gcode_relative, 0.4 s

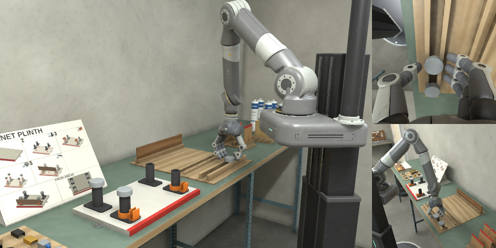R 209 -397 56, 0 0 -100, 80 -60 0, 57, tips 0 -42 176, 30 38 178, 0 38 178, -30 38 178. Base. Camera 512 1193 535, -5 -98 -20, -100 5 1

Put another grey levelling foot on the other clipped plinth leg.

G91 G1 X-0.1 Y-0.3 Z-5.4 A0.1 B0.1 C0.0 S30.8
M100 (thumb) 0.0 3.1 -0.8
M100 (index) 0.0 -1.8 -1.0
M100 (middle) 0.0 -1.7 -0.9
M100 (ring) 0.0 -1.6 -1.0
